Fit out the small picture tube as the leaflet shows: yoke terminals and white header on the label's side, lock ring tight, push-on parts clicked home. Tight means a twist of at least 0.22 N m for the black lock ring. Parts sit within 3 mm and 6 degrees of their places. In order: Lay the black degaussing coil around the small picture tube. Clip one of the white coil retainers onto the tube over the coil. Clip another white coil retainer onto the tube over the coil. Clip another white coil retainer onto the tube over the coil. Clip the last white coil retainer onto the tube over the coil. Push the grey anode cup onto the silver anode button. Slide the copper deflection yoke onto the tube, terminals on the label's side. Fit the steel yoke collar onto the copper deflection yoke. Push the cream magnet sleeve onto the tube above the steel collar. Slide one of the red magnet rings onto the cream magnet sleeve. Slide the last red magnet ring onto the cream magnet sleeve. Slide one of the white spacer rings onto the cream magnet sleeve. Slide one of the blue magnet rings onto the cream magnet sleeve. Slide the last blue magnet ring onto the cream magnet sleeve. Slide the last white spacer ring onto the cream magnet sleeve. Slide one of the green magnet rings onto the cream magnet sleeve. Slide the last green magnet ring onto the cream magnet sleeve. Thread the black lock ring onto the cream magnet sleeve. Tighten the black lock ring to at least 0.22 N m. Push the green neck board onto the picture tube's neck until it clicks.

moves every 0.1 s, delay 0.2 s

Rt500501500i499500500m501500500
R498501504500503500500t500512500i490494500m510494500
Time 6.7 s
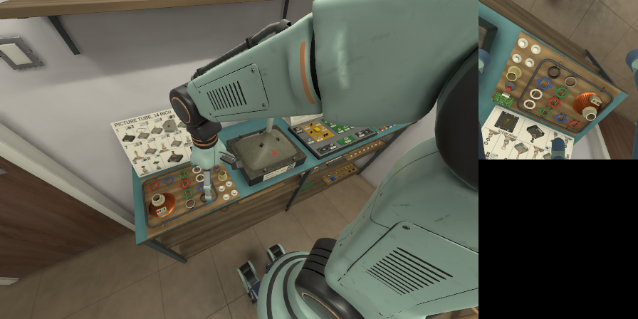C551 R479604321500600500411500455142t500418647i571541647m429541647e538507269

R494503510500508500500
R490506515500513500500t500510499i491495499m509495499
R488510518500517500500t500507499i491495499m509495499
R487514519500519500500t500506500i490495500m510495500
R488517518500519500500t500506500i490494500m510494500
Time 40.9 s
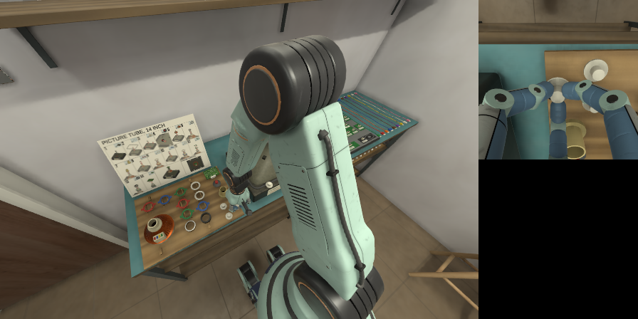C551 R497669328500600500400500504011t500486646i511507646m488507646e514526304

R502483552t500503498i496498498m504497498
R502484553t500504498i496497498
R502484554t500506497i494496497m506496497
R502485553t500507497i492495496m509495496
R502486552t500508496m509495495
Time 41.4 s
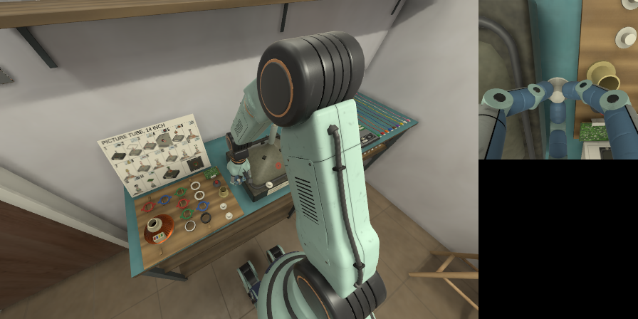C551 R498657354500600499400500504012t500486646i511507646m488507646e520525306

R502486553
R502485554t500507497
R502485553
R502485553
R502486552
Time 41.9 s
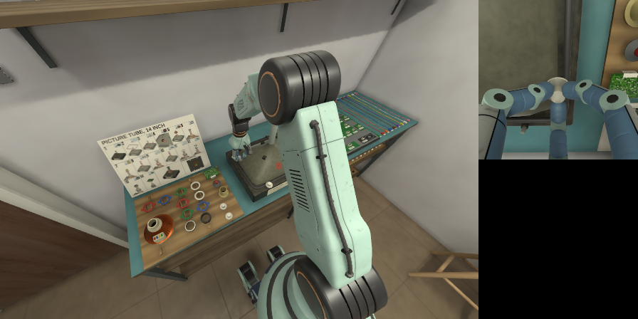C551 R499649383500600499400500504011t500486646i511506646m488507646e521533317

R502489548
R502493541
R501500527m507495496
R500507513
R500508504
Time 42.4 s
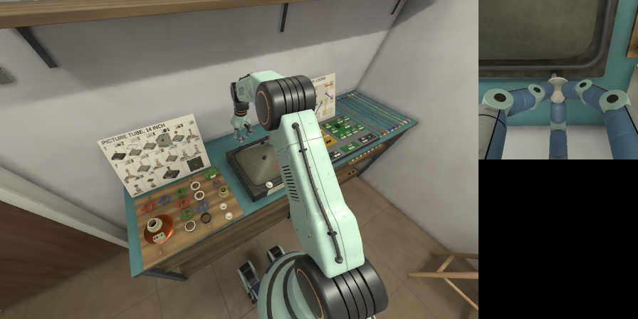C551 R501643408500600499400500504011t500486646i511506646m488507646e521548329

R500504501
hold
hold
R500511499501500500500t500506497i493495496m507496496
R500522499
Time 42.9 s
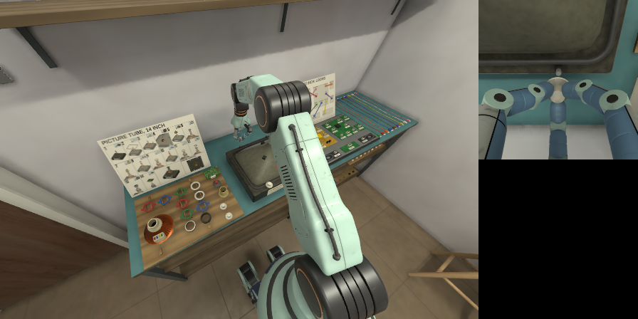C551 R501646410500600500400500504011t500486646i511506646m488507646e521552332

R499524499501500500500
R499518499t500507497
R500514499i492495496m508495496
R500511499
R500510500
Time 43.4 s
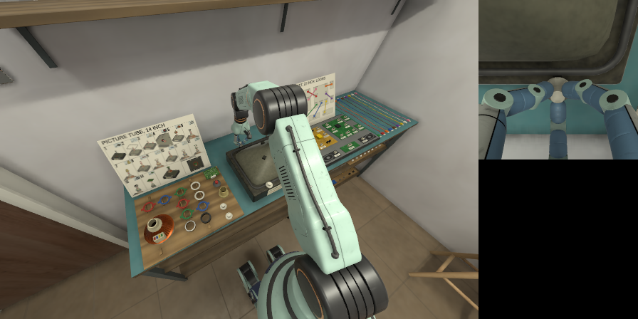C551 R501655410500600501400500504011t500486646i512506646m488507646e521554333

R500510500
R500510500
R500512500
R500512500i491495495
R500511500t500508496i489494494m510494494
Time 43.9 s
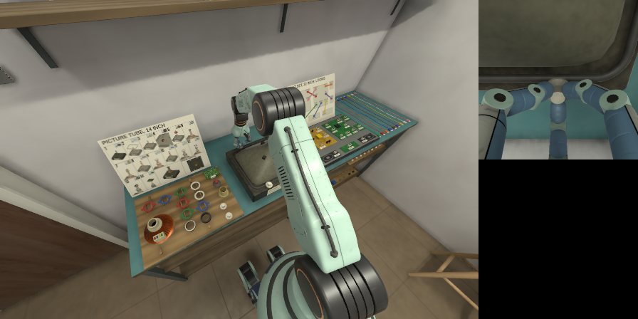C551 R500658410500600502400500504011t500486646i511506646m488507646e520556335

R500504500t500509496i488493494m511493494
R500498500t500511495i486492492m513492492
R500496500t500512494i484491491m515491491
hold
Ri485491491
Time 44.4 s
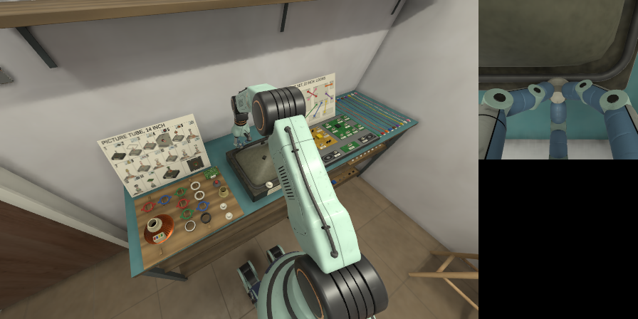C551 R501658409500600501400500504010t500486646i511506646m489507645e520556334

Rt500511495i486492492m513492492
Rt500508496i490494494m510494494
Rt500503499i496498498m503498498
Rt500499500i501500500m499501500
Rt500497500i502501500m497502500
Rt500495500i504502500m496502500
Rt500491500i509505500m493504501
Rt500493500i508504500m494503501
Ri505503500
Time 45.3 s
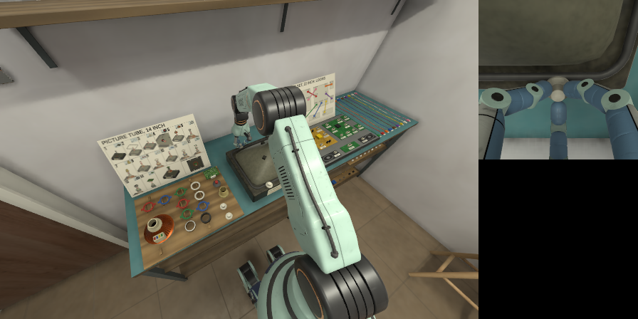C551 R501657410500600501400500504016t500483646i513508646m486509645e520555334

Rm498501500
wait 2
Rm499500500
R500498500
R499488499
R499478497
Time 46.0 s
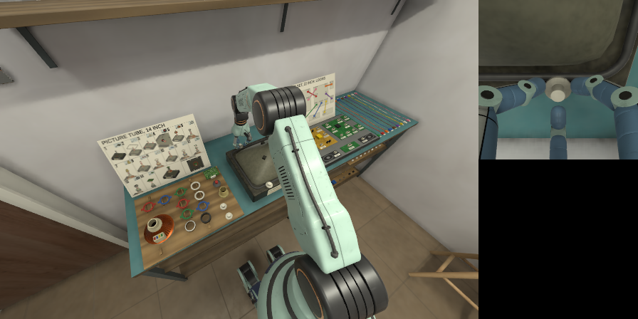C551 R501657409500600501400500504031t500476646i520512646m480512646e520555334

R496478486
R493483472
R490493461
R489500453
R488505450
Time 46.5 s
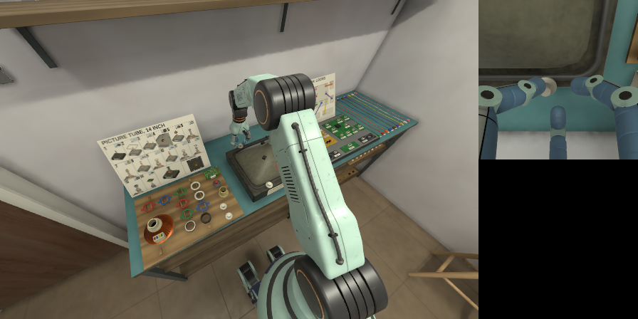C551 R498648401500600502400500504031t500476646i520512646m479512646e520546328

R487507449499500500500
R487508449
R487508450
R488508450
R488508449
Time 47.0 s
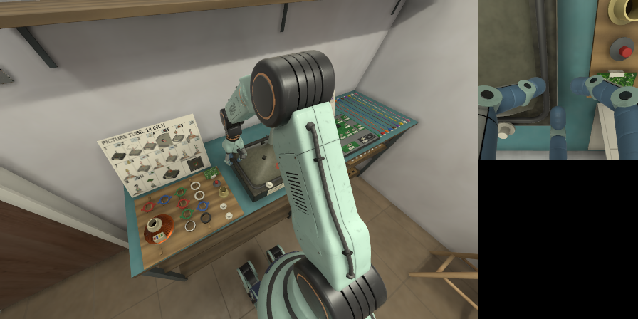C551 R491652374500600502400500504031t500476646i520512646m479512646e518533315

R487508449498500500500
R487508451
R488509451
R488511452
R489516456
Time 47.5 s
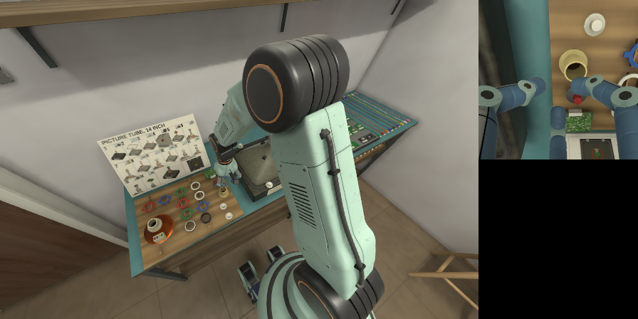C551 R484656347500600501400500504031t500476646i520512646m479512646e515526304

R491520464
R495520480
R498516493
R500509499
hold
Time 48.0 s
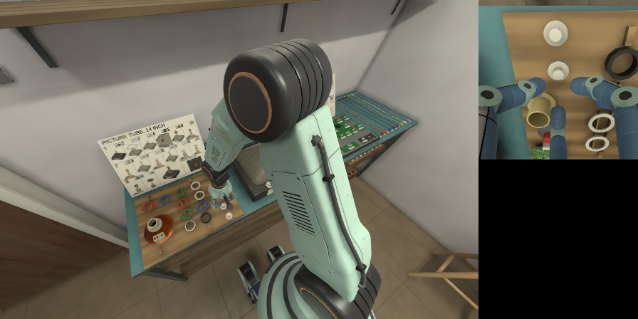C551 R480665329500600500400500504031t500476646i520512646m479512646e509526300

hold
R500500500
R500502500
R500513500
R501525500
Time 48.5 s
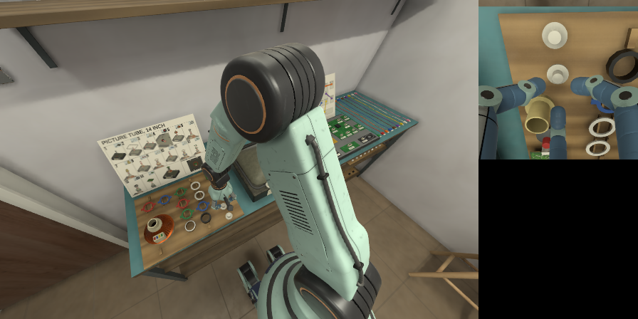C551 R480667329500600500400500504031t500476646i520512646m479512646e508527301

R501525500
R500520500
R500510500
R500503500
R500500500
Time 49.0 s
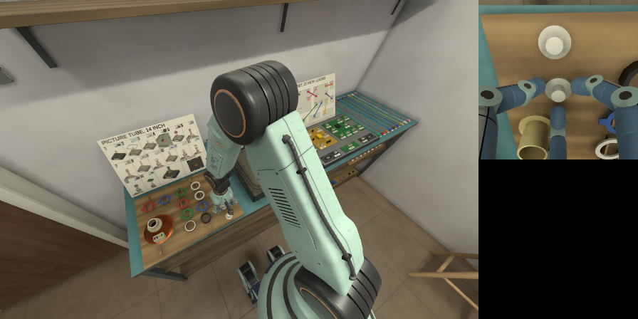C551 R480678329500600500400500504031t500476646i520512646m479512646e503534307

hold
Rt500505500i496498500m505497500
Rt500502500i497498499m504498499
Rt500512495i484491492m517491492
Rt500504500i497498500m504498500
hold
Rt500502499i498499499m503498499
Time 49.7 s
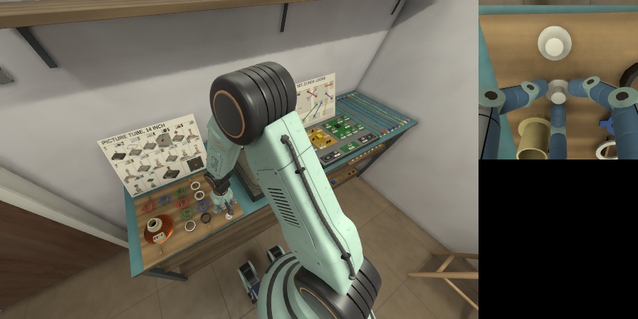C551 R480678329500600500400500504024t500479646i518510646m483510646e503534307

Rt500517491i479488486m521487485
Rt500527482i467481472m533481471
R500498500t500527482i468481472m532482471
R501487500t500527482i469482473m531482472
R503474501i470482474m531482473
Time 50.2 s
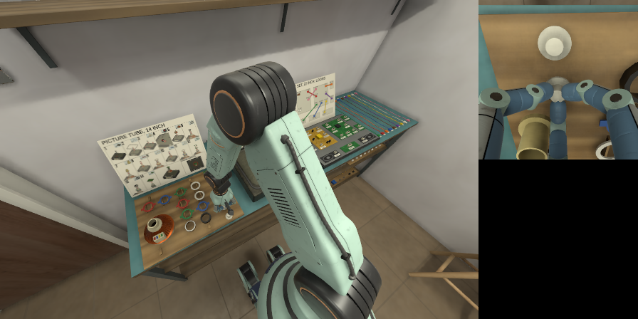C551 R480678329500600500400500504009t500486644i510506643m490505643e503534307

R513465505
R524462510
R534467515
R540474518
R544481519
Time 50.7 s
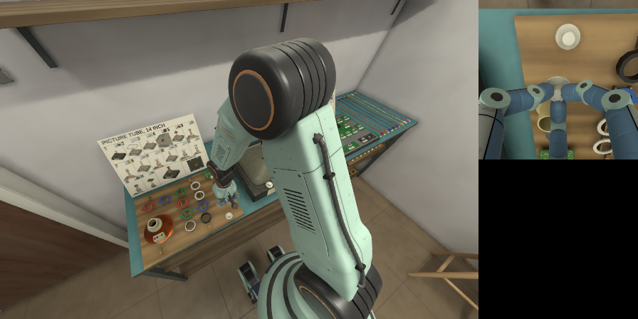C551 R485664331499600500400499504008t500486644i510506643m491505643e512525300

R545486520500500499500
R547488520
R547490520
R547491520
R548492521t500518488i476488480m524487479
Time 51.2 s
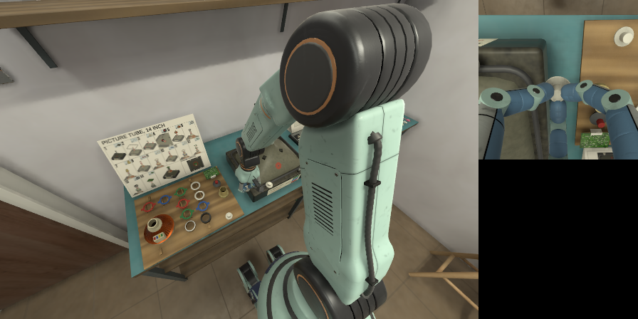C551 R509653341499600500400499504005t500488643i508505642m493505643e526518297

R548492521t500493506i507505507m492506506
R548492521t500498502i498500501m503499500
R547492520t500494504i506505505m493505505
R547492520
R538493517
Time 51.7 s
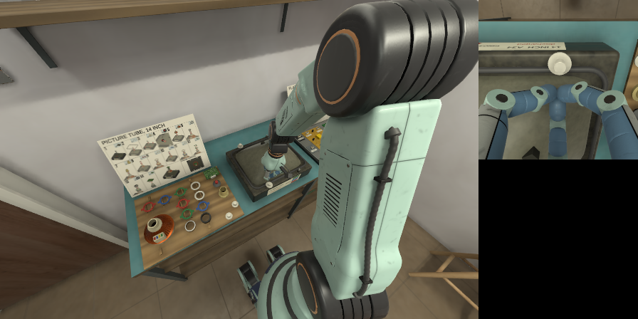C551 R535648352499600500400499504002t500489644i508503644m493503644e536517299

R519496509t500499501
R504500502
hold
R500500500500500500500t500498500i503501500m498502500
R500494500t500490500i509505500m491505500
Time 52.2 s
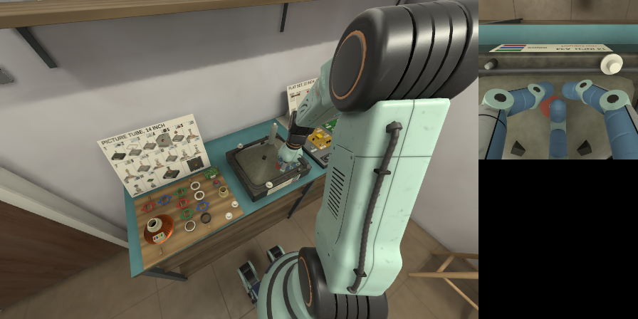C551 R550645358500600500400500504012t500486647i512507646m488507647e541518301

R499486500
R492487497500501500500
R482493492500503500500t500498500
R471502487500505500500
R461509484500506500500
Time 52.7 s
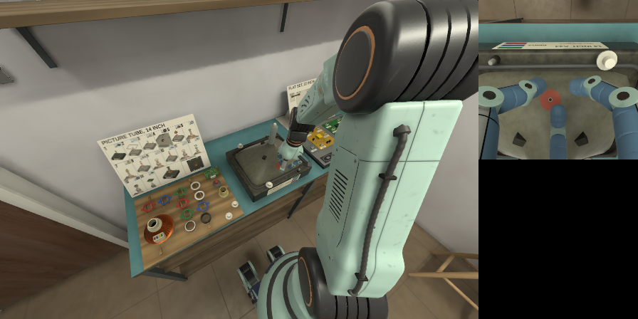C551 R548641358500600500400500505030t500476647i520511646m480511647e540517298

R457513482500507500500
R456515481500507500500
R456515481500507501500
R455515480500507501500
R455515480500507501500
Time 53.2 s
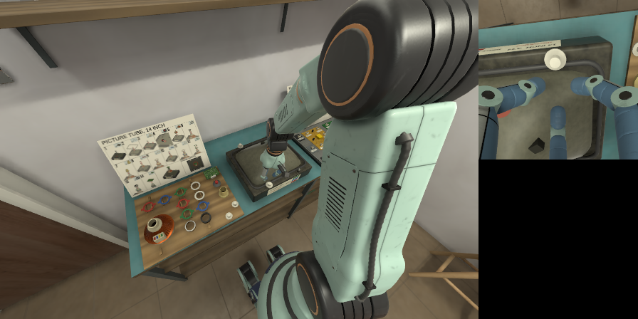C551 R529646349501600500401501516032t500476647i521512646m479512647e534516295

R456515481499507501500
R456516482499507501500
R456518482500507501500
R462520484500507501500
R469524486500506501500
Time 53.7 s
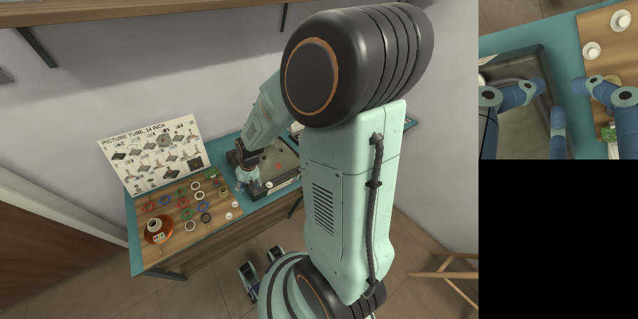C551 R507653340501600500404501528032t500476647i521512646m479512647e524519297

R481523492500504501500
R491519496
R498510499500501500500
R500504500
hold
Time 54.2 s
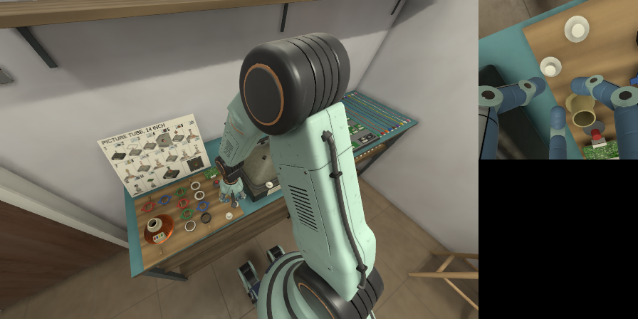C551 R491666333500600500407500537032t500476647i521512646m479512647e514525302

hold
R501490500500499501500
R501482500500497501500
R501481500500493500500
R501485500500491499500
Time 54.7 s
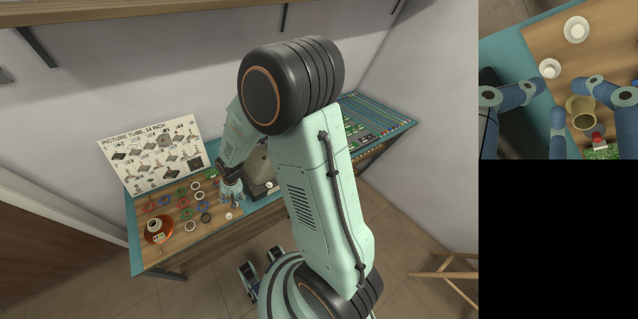C551 R491665333500600500407500537032t500476647i521512646m479512647e514525302

R501491499500492500500
R503497498499493500500
R505504498500492500500
R506511498500490500500
R505515497500488500500
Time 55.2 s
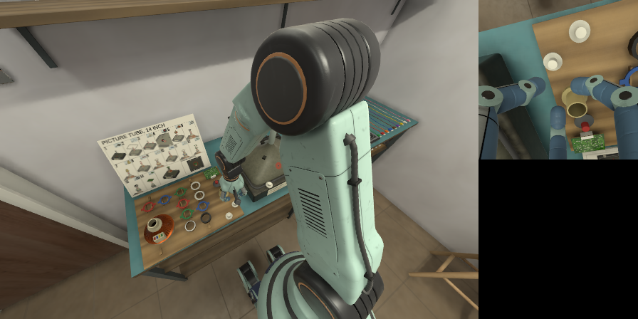C551 R491658333500600500403500524032t500476647i521512646m479512647e518521298

R503516498500488500500
R502514498500492500500
R501510500500496500500
R500506500
hold
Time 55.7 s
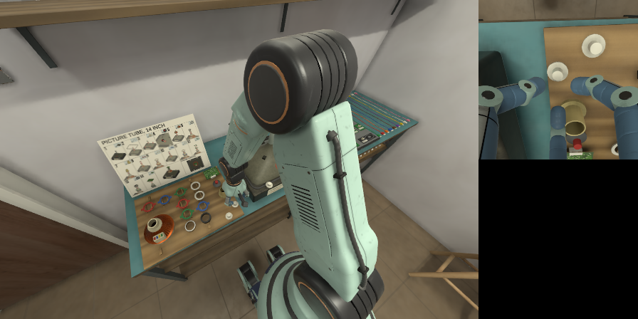C551 R494666332500600500400500506032t500476647i521512646m479512647e515524302

hold
hold
R501513500
R501525500500499500500
R500526500
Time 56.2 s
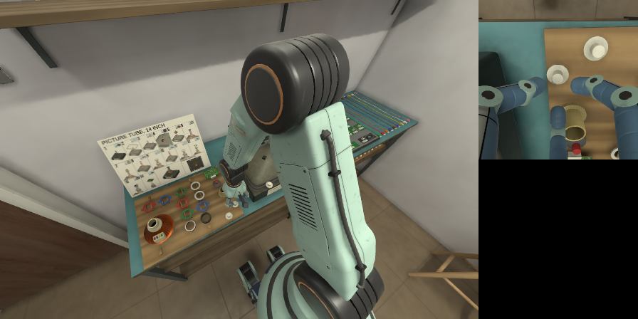C551 R494667332500600500400500505032t500476647i521512646m479512647e514525303

R500519500
R500510500
hold
hold
hold
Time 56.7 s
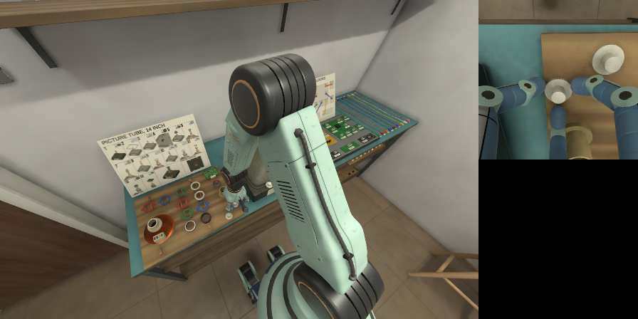C551 R494678332500600500400500504032t500476647i521512646m479512647e510533310

Rt500505500i492495500m505498500
hold
Rt500505500i496498500m505498500
Rt500505500i496498500m505497500
Rt500503500i499500500m502498500
Rt500508497i489494495m510494495
Rt500501499i499499499m501499499
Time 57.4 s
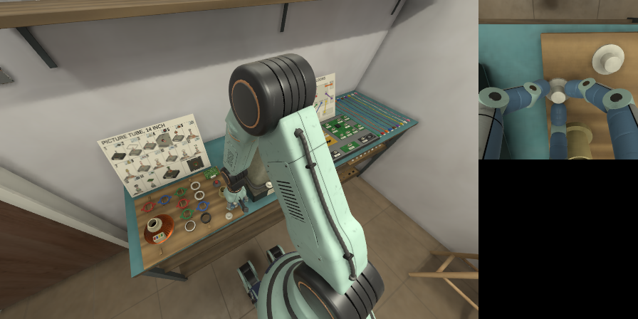C551 R494678332500600500400500504019t500482647i514508647m484509647e510533310

Rt500507497i491495496m509495496
Rt500512494i486492492m514492492
Rt500516492i481489488m519489488
R501493500t500514493i483490489m518490489
R501480500t500513493i485491490m516491490
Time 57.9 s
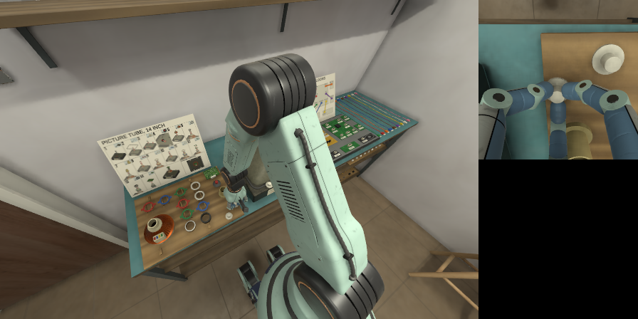C551 R494678332500600500400500504011t500486646i510506645m488507645e510533310

R507469503t500512494i486491491m515491491
R517462508t500511495i487492492m513492492
R527463513t500510495i488492492
R535468517i488492493m512493493
R541475519t500510495i489493493
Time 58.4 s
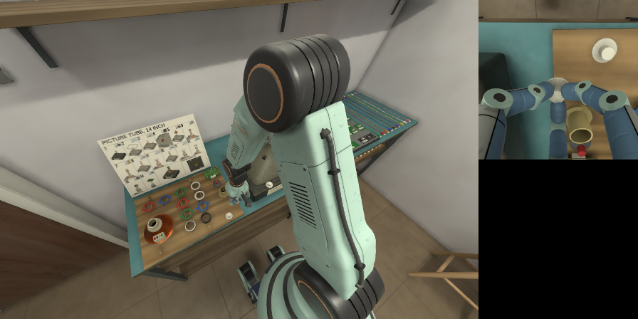C551 R497666333500600500400500504010t500486646i510506645m489507645e517524303

R543480520
R544484521m511493494
R544487522t500509496i490493494
R546488522
R546488521
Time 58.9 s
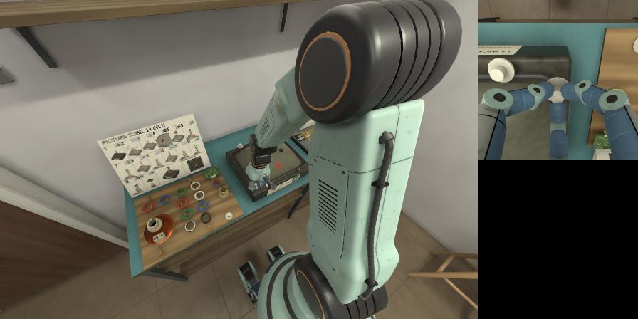C551 R519652343499600500400499504010t500486646i510506645m489507645e530517297

R546488522i490494494m510494494
R545488522
R546488522t500509496i491494495m509494495
R547489522t500508496
R546490521
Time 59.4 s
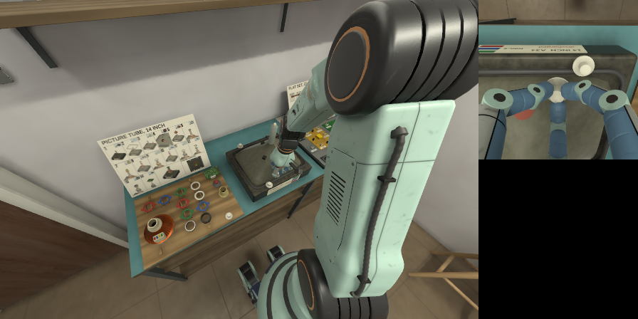C551 R543645354499600500400499504010t500486646i510506645m488506645e539517298

R544491521i492494495m509495495
R540496519
R532505515
R521512510
R509515504
